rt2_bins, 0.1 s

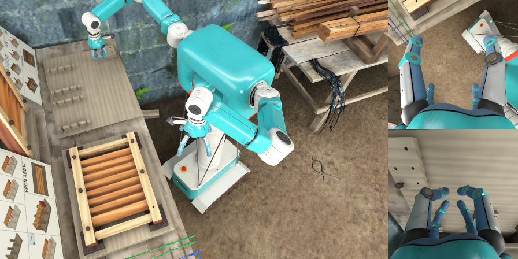R 318 -607 117, 0 0 -100, 91 41 -1, 26, tips 0 -20 123, 20 0 123, 0 19 123, -20 0 123. L 414 236 344, 0 0 -100, 0 -100 0, 126, tips 0 73 123, 73 0 123, 0 -73 123, -73 0 123. Base. Camera 868 643 1253, -43 -40 -81, -73 68 6

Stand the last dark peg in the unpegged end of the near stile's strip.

0 121 108 128 128 128 128 204 128 128 128 128 128 128 128 128 128 128 128 128 128 128 128 128 128 128 0 128 128 128 128 128 128 128 128 128 128 128 128 128 128 128
